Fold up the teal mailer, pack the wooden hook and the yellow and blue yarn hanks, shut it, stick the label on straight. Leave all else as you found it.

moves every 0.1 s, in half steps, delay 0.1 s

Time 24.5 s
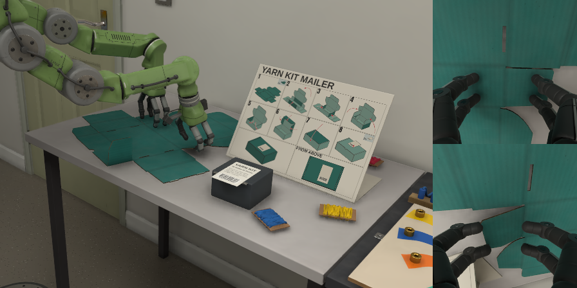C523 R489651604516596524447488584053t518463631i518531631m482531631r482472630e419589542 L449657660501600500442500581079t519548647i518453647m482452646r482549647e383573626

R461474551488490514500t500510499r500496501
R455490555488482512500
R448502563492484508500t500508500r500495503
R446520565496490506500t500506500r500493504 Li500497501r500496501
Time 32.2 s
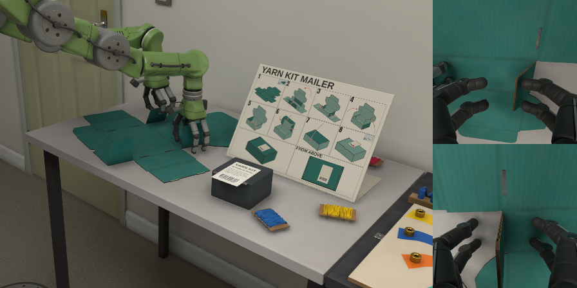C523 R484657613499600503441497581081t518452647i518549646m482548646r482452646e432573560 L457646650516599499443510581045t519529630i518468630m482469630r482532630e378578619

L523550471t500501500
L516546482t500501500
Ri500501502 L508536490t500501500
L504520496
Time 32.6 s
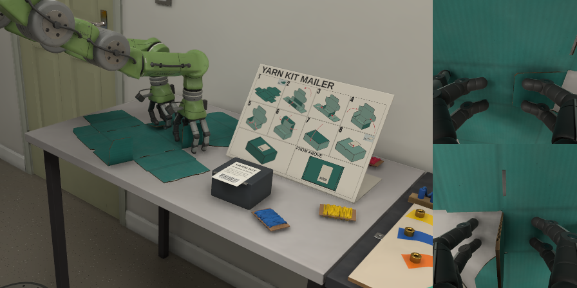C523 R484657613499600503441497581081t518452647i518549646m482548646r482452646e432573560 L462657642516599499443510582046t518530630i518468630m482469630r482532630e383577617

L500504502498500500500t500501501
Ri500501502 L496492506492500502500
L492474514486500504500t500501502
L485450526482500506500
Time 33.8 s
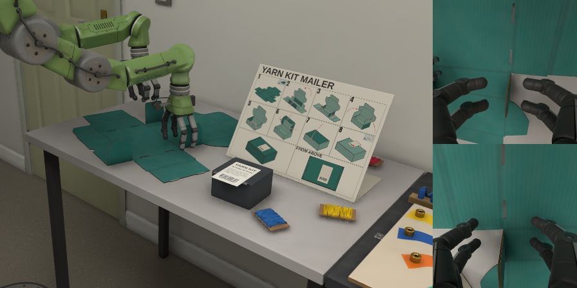C523 R473652605500600501442500581080t518452647i518548648m482548647r482452647e420585551 L439639656511598486442518580047t518532631i518468630m482469630r482532630e369578622

R416500438i500500499 L390520485500504502500
R416502440 L395530479498508502500
R416502438 L399536469498514502500
R416500436 L403542459500520502500
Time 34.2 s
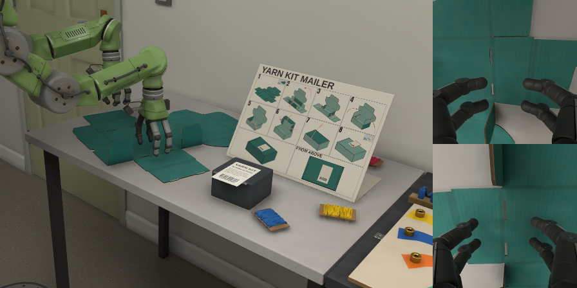C523 R455652592501600500442500581080t518452647i518548647m482548647r482452646e404595537 L417644652511598485446518582047t518532631i518468630m482469630r482532630e351586614

R418500440 L407544452500522502500
R429506448 L415544450500522502500
R445514459 L427538458500520502500
R471528479 L447528471500514502500
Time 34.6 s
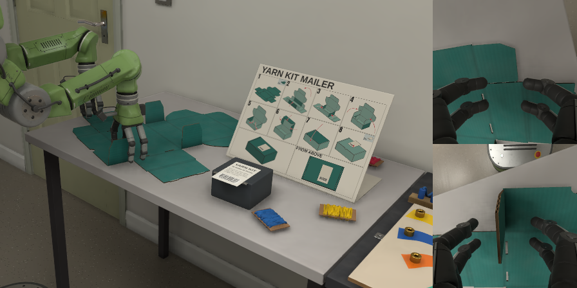C523 R441652582501600500442500581080t518452647i518548647m482548647r482452646e391599523 L400652643508598484458518589047t518532631i518468630m482469630r482532630e336591603

R492536494 L470516485500508500500
R502534500 L488508492
R500528498
Ri500501501e498508498 Le502480502
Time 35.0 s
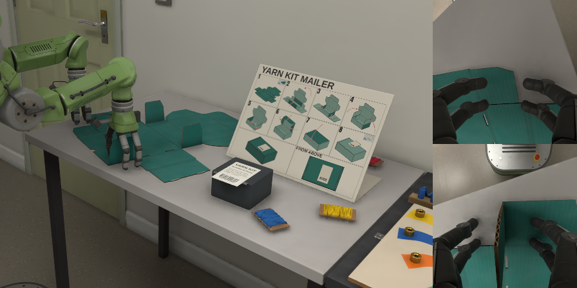C523 R438657580500600501442499581079t518452647i518547646m482547646r482452646e388600520 L392656639507598484464518592047t518532631i518468630m482469630r482532630e330592598

hold
R500524496494500498500i500502502r500501501
Rm500502502
hold
Ri500503502 L502506502
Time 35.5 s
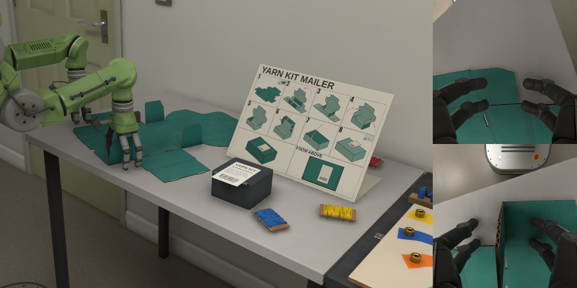C523 R438657580499600503441497581079t518452647i518547645m482547646r482451646e388600520 L392656639507598484464518592047t518532631i518468630m482469630r482532630e330589599

Ri500503502 L502516504
Rr500502501 L502524504
Rm500503501 L504524504
L506518498
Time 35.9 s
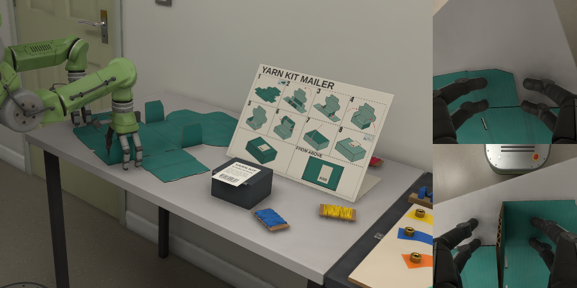C523 R438657580499600503441497581079t518452647i518547646m482547647r482451647e388601520 L392658639507598484464518592047t518532631i518468630m482469630r482532630e331590599

Ri500504502 L512510490
L512504486502500498500
L508500488506502488500r500499500
Rm500504501r500502500 L506496494511498480500
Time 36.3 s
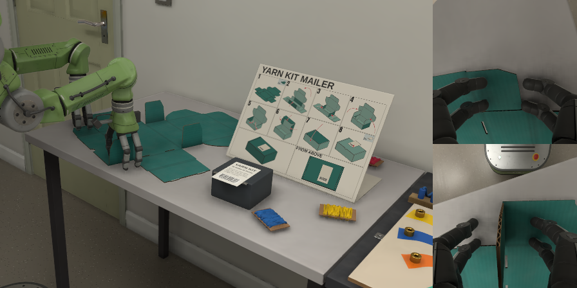C523 R438657580499600503441497581079t518452647i518547646m482547647r482452647e388600520 L393660638507599485464517592047t518531630i518468630m482469630r482533630e331591598

L506494496517490476500
Ri500505502 L510488496519480475500r500495499
L514484496515470480500r500494499
Ri500505501m500505500 L518476496510464486500r500493499
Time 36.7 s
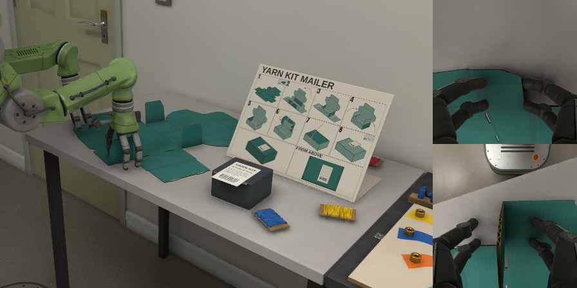C523 R438657580499600503441497581079t518452647i518547647m482547647r482452647e389601520 L394659637521598495462513591047t518532631i518468630m482469630r482535631e321592591

Ri500505501 L520466493502464492500t500499499r500493499
L524456487494468498500r500494499
Ri500506501 L529454477490476506500t500496499
L533460469488488512500t500495499r500496499
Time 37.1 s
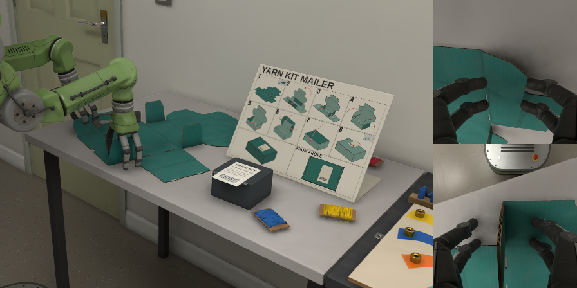C523 R438657580499600503441497581079t518452647i518547647m482547647r482452647e389600520 L398652636529596507439513578051t518535631i518468630m482469630r482531631e317592589

L529476465486502516500t500494499r500498500
Rm500506500 L529488463487512520500t500494499
Ri500506501 L531496455487518520500t500495499r500501502
L537502447490516514500r500503504
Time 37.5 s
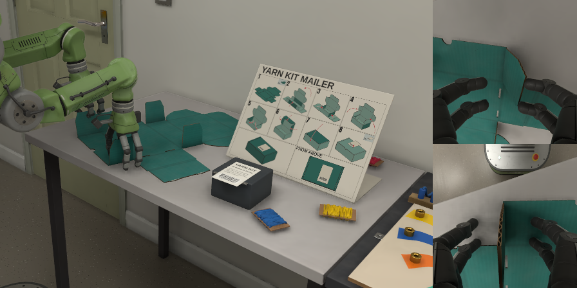C523 R438657580499600503441497581080t518452647i518547647m482547647r482452646e389600520 L402645631520598502436512576048t518533630i518468630m482469630r482527628e324590594

Ri500506501 L540514441492510508500r500505506
L540528443t500500501r500508507
Rm500504500 L537544449496502502500t500502501r500510508
L531552457t500503501r500512507
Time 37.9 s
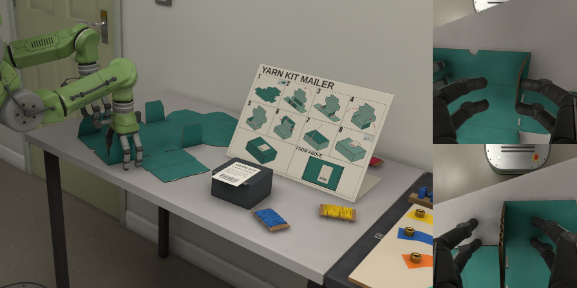C523 R438657579499600503441497581081t518452647i518548646m482549647r482453646e389600520 L409644619511599496442510581044t518529630i518468630m482469630r482523626e331589596

Rr500500501 L525548469r500503500
Rm500503501 L519544479r500499497
L512540488t500501500
Rr500500501 L508532492
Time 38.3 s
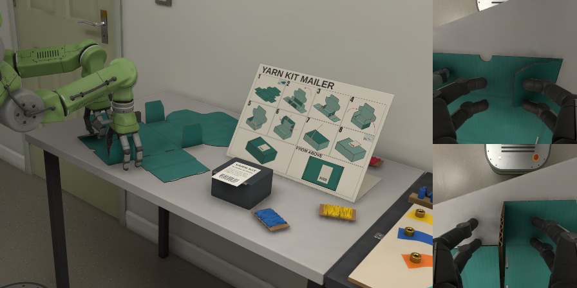C523 R438657579499600503441497581081t518452647i518548646m482549646r482453646e389600520 L415655610510599495442510581047t518531631i518468630m482469630r482533632e334593597

L504518498
Ri500505502m500502500 L502506500
L500496504496500500500t500499502
L496482510492500500500
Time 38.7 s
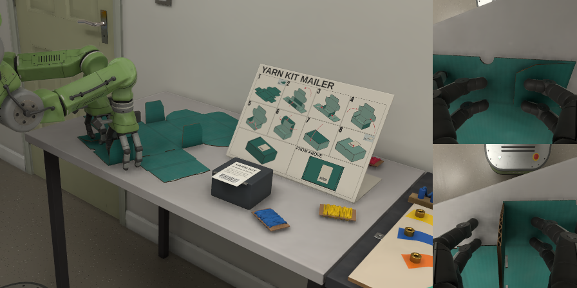C523 R438657580499600503441497581080t518452647i518548646m482548647r482452647e388600520 L416658610510599495442510581048t518532629i518468630m482469630r482532630e335593597

Re498506500 L490460518486500498500t500500502e496482504
Ri500506501 L483446528486500500500
L475442537
L473446543
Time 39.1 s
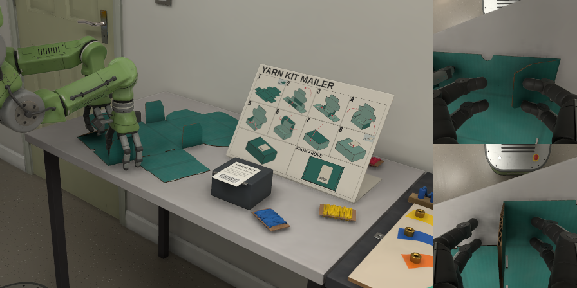C523 R438657580499600503441497581080t518452647i518548647m482549647r482452647e389601521 L414651612511599487442517580047t518532631i518468630m482469630r482532630e334590597

Rr500499500 L471450545498500500500t500500499
L475458541
Rm500501500 L483470530
L490482518
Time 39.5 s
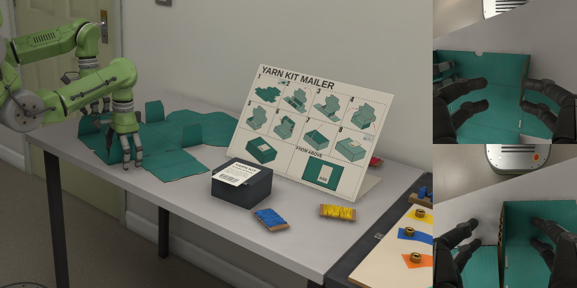C523 R438657580499600503441497581080t518452647i518548646m482549646r482452647e389601520 L408641620511598485442518580048t518532631i518468630m482469630r482532630e332587598

L496494510
hold
hold
Rm500501501
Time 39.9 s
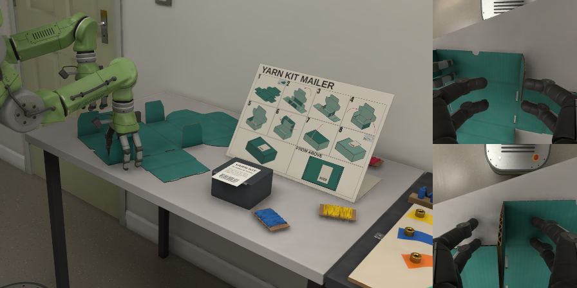C523 R438657580499600503441497581080t518452647i518548646m482549646r482452646e389601520 L406637623511598486442518580048t518532631i518468630m482469630r482532630e332586598

hold
Ri500507502
L502502504
Rm500500501
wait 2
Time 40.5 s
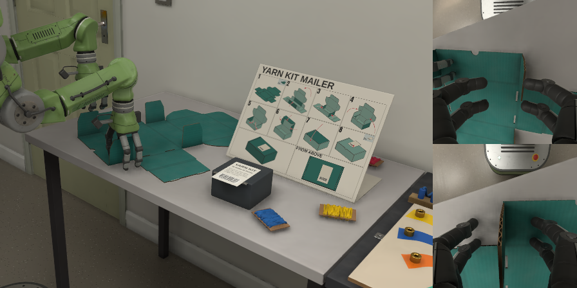C523 R438657580498600503441497581080t518452647i518548647m482548647r482452646e389601520 L406638623511598486442518580048t518532631i518468630m482469630r482532630e332586598

R498520496t500495500i500513501m500506500r500494501 L500502500t500496500i500504500m500504500r500496500
R498512498t500490500i500520500m500513500r500487501 L494502498502500502500m500505500r500495500
R496498500t500484500i500528498m500521499r500479500 L486502496504500504500i500505500m500505500
R500482504t500486500i500530494m500518499r500474497 L478502493504500504500t500495500i500505500m500505500r500495500
R516472516t500487500i500516496m500516498r500478496 L468502487506500504500i500505500m500505500r500495500
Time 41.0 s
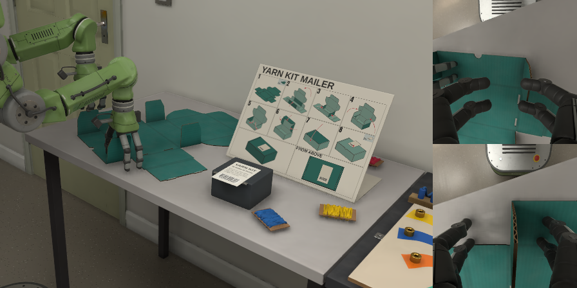C523 R438657580499600501441498581108t518442647i518566647m482560647r482441648e389601521 L405638623509599487442516580040t518528631i518472630m482473630r482528630e331586597

R535472527i500501501m500507500r500492499 L457502481508500504500i500504501m500505501
R547484533t500495500i500494503r500501501 L451504479508500506500t500498500i500504501m500505501r500496501
R553494539t500497500i500493503r500505502 L449504479508500508500t500497500i500505500m500505500r500496500
R555500541 L451506479510500508500t500497500i500505500m500506500r500495501
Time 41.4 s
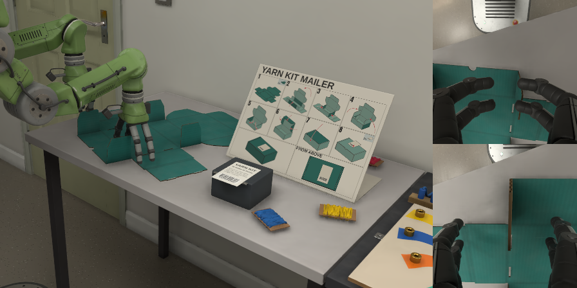C523 R446652586500600500441500581126t519428647i518577646m482575646r482424646e394599527 L395639620506600493442509581030t518524631i518478631m482480631r482522631e323586593

R555500539m500499500 L453508481508500508500t500496500i500505500m500506500r500495500
R549500535 L462514485506502506500t500496500i500505500m500505500r500495500
R541502529 L474520489506500504500t500496500i500505500m500506500r500495500
R529508521 L486528494t500496500i500505500m500506500r500495500
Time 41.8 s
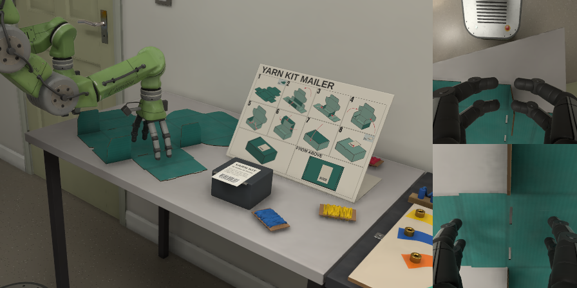C523 R457652594500600500441500581126t519426647i518574647m482574647r482426646e404596537 L387641617501600499442502581019t518519631i518484631m482486631r482517631e315585590

R518516512 L496530500t500496500i500505500m500506500r500495500
R510522506 L502532502t500496500i500505500m500506500r500495500
R504524502 L504532502t500496500i500505500m500505500r500495500
R500526500 L504530504t500495500i500505500r500495500
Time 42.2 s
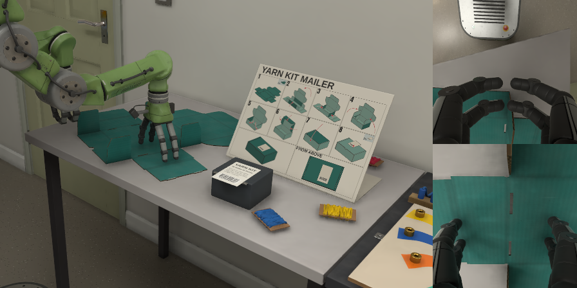C523 R461656597500600500441500581126t519426647i518574647m482574647r482426646e408594540 L386647617500600500441500581008t518514631i518490631m482493631r482511631e313587590

R500524498 L504526502t500495500i500505500r500495500
R498528496 L504520502500500500500t500495499r500495499
R498532496 L504514502t500495500m500502499r500496499
Rr500502501 Lt500499499i500502499m500503498r500498498
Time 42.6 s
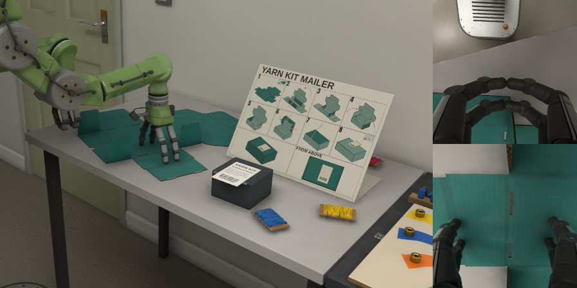C523 R461657597501600501441500581126t519425646i518574646m482574646r482425646e408594541 L386652617500600500441500581000t518508631i518494631m482494632r482507632e315589590

R498534494 Lt500498498i500505497m500505496r500495497
Lm500505497
Rm500501500r500503501
Rt499502500 Li500504498
Rr500503501
Rt499503501 Lr500496498
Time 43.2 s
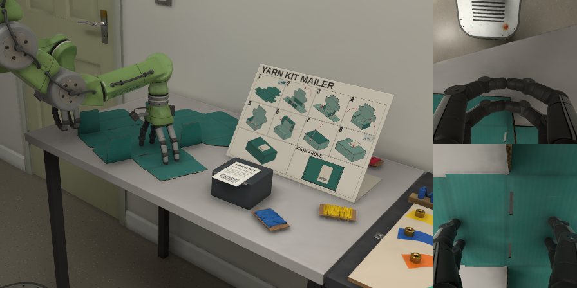C523 R461657597500600501441500581126t519425646i518574646m482574647r482425646e409594541 L387652617501600500442500581000t518508630i518495631m482495631r482507631e315589591

Rr500504501 L506500502i500503498m500504498
Rr500504502
hold
Lt500499499
Rt498504502 Lm500503498r500497498
Ri500498501 L508502514500502502500
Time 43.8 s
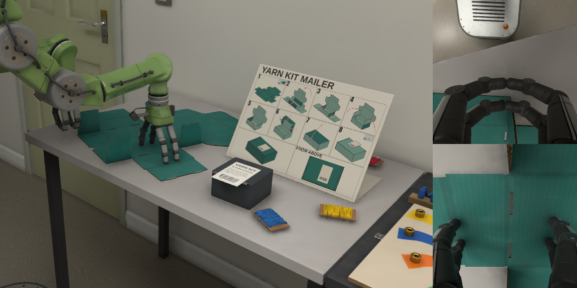C523 R461657597501600501441500581126t519425646i518575646m482574646r482425646e409594541 L387652617501600500442500581000t518508630i518495630m482494631r482507631e315589591

Rr500505502 L515500536500504502500
L519492542498504502500
Rt499504502 L521482529498502504500
L525474519498500504500
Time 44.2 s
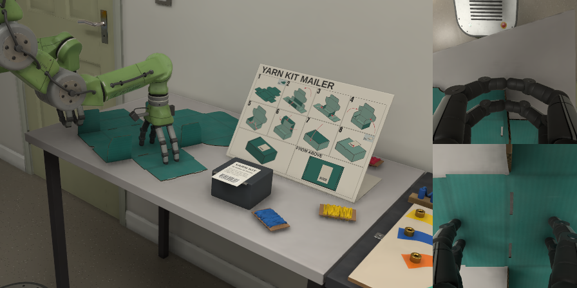C523 R461657597501600500442500581126t518425646i518575646m482574646r482425646e409594541 L388652622500600499443500582000t518508630i518496630m482494631r482507631e319589592

Rm500500501 L528468517496500506500
Rt498504502 L535466521496500506500m500502498r500497498
L541466525496500508500
Rt498504502i500497502m500499500 L545472529496500508500
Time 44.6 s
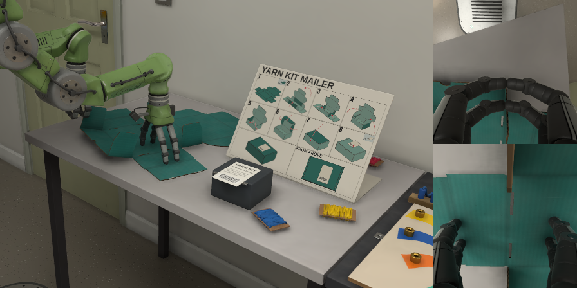C523 R461657597501600500443500582126t519426647i518575646m482575647r482426647e409594541 L393645626496600497443500582000t518508630i518496630m482494631r482507631e326587595

L549476533494500508500i500502498r500498498
L551484535494502508500t500499499
Ri500496501m500499500 L553492535494502508500
Rt498504501 L553500533494500508500i500502499
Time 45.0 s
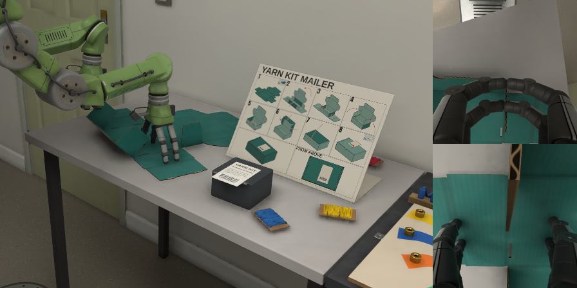C523 R461657597501600500443500582126t518426647i518575647m482575647r482426647e409594541 L402640632490599493444500583000t518508630i518495630m482494630r482506628e339584601

L549506531494500508500
Rm500498500 L543512527496500508500r500499501
L535514523496500506500
R492526496500498502500i500495502m500498501 L526516517
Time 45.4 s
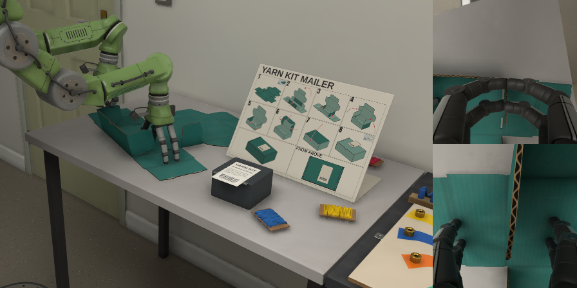C523 R461657597501600500443500582126t518426647i518575646m482575646r482426647e409594541 L411640638485598489443500583000t518508630i518495630m482494630r482506628e352581608

R486514502500500502500r500505501 L518514512498500502500
R484502506t499505501 L512512506
R486492504500500500500 Lm500502499
R490486502
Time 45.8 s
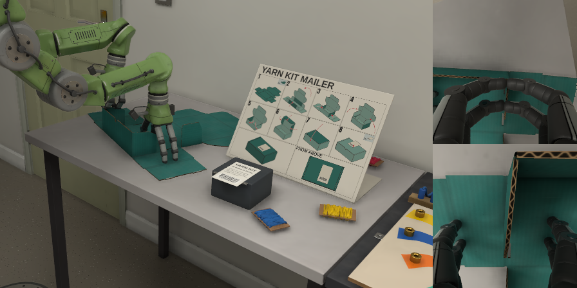C523 R460657598500600500444500583126t517427647i518572647m482573647r482427647e408594541 L415642640483598488443500582000t518508630i518495630m482494630r482506628e357580611

Rt501501501r500501501 Lr500500501
Rt501497500i500502500m500501500r500497500
Rt501496499i500503499r500496499 Li500503499
R500500498
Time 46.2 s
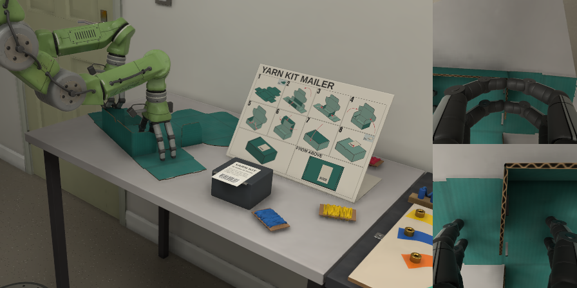C523 R459655599500600500444500583126t518428648i518572648m482573647r482428647e407594541 L415642640484598488443501582000t518508630i518495630m482493630r482506628e357580611

hold
L498504498
R500500496
hold
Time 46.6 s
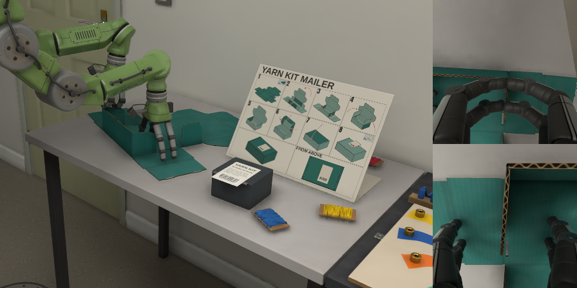C523 R459655598500600500444500583126t518426647i518573647m482574647r482426647e407594541 L415642641484598488443500582000t518509630i518496630m482493630r482506628e357580611

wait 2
Rt500499499i500499500
Rt500512504i500485505
Rt500523507
Rt500523506i500485504
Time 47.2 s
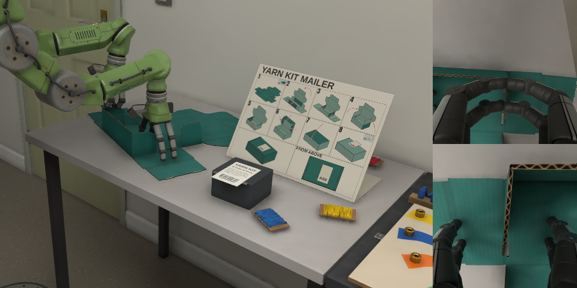C523 R460655598500600500444500583126t518428647i518570648m482574647r482426647e407594541 L415642641484598488443500582000t518509630i518496630m482493630r482506628e357580611

Rt500523504i500485503
Rt500524502i500485502
Rt501524501i500485502
Rt501524500i500485501
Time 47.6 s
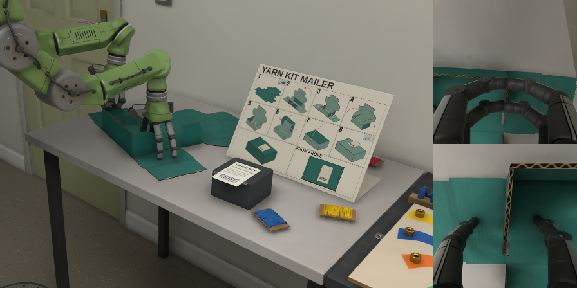C523 R460655598501600500444501583080t518455654i518550653m482574647r482426647e407594541 L415642640484598488443500582000t518509630i518496630m482493630r482506628e357580611

Rt501523498i500485500
Rt500523497i500485500
Rt500523495i500485499
R498504496t499512496i500485499
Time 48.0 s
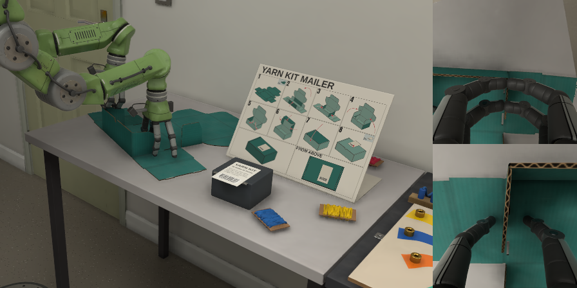C523 R460655598500600500444500583038t519483653i518536654m482574647r482426647e408594541 L415642640484598488443500582000t518509630i518496630m482493630r482506628e357580611

Rt499502497i500485498
Rt500499497i500485497 L498504496500500502500
Rt500501496i500500499
Rt500503496i500486496
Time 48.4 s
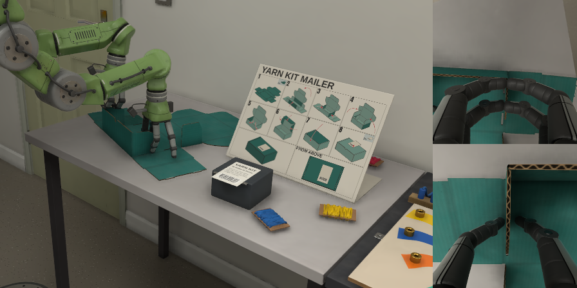C523 R459655598500600500444500583013t518493648i518522652m482574647r482426647e407594541 L415642641484598488443500582000t518509630i518496630m482493630r482506628e357580611

Ri500486496 Li500502498
Rt500501499
Li500502499
Rt500502500i500493497 Li500502499
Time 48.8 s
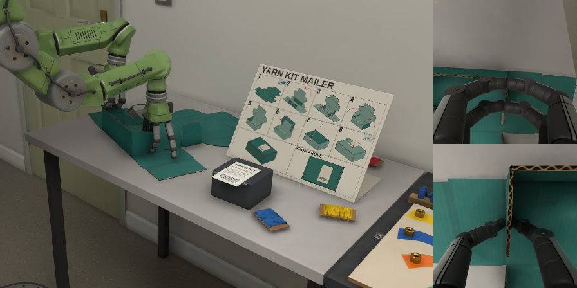C523 R459655598500600500444500583000t518494645i518511649m482574647r482426647e407594541 L415642641483598488443500582000t518509630i518496630m482493630r482506628e357580611

Rt500503499i500491497
Rt500505499i500490496
Rt500505498
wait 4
R498498500
hold
hold
hold
R498504500498500504500
R498512502494502506500 L498502496
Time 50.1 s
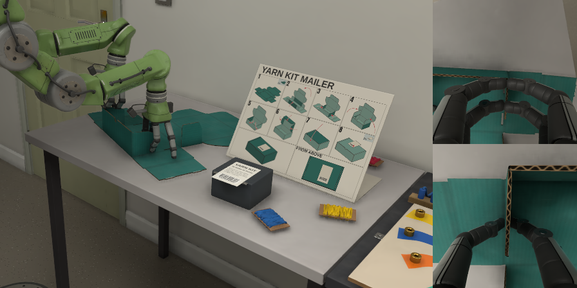C523 R459655598500600500444500583000t518495646i518510649m482574647r482426647e407594541 L415642641483598488443500582000t518509630i518495630m482493630r482506628e357580611

R500520504492502510500 L500492500
R500528504492504512500t500501499 L504478506500502500500
R500532500492504510500t500503498 L519466520502504498500
R500534498494502508500t500506497 L535466529504506494500
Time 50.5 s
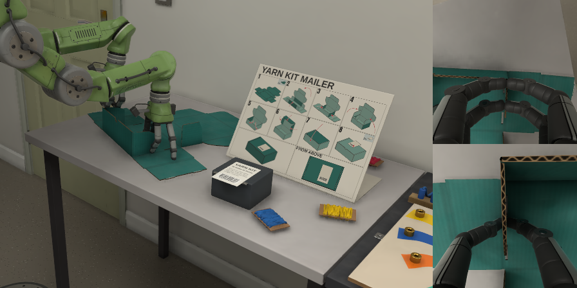C523 R459657599493600496445500584000t519493646i518507647m482574647r482425646e412592545 L415640641483598489444500583000t518509630i518495630m482493630r482507629e358579612

R498534496t500509496 L559478542508504488500
Rt500512496 L579494552512500482500
Rt499514496 L590502558513500480500
L592506560515500478500r500498499
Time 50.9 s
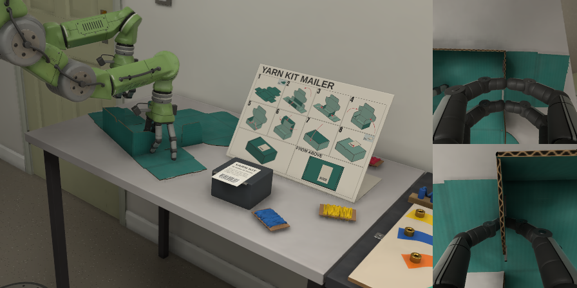C523 R459657600491600495446499584000t519492646i518506647m482574647r482424646e413590547 L425635649491599494446500584000t518509630i518495630m482494630r482507629e365577616

L592504560515500476500
Rt500503498 L592504558515500476500
Rt500504496 L592504560515500476500
Rt500506494 L594504560515500476500t500498499
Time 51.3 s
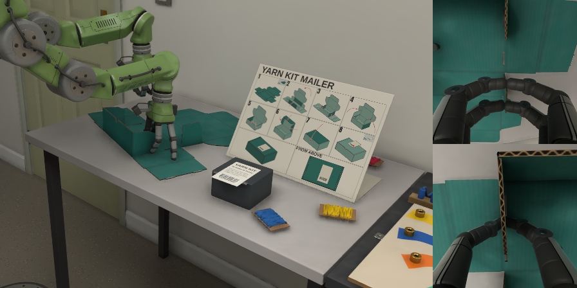C523 R459657600491599495445500584000t518493647i518507647m482574647r482425646e413590547 L444635661506600504446500584000t518509630i518495630m482494630r482507629e374576621

Rt500509493 L592504560515498476500
Rt500512494 L588508556513498478500
Rt500515495 L571524546511500480500
R498534494 L549538531510500484500
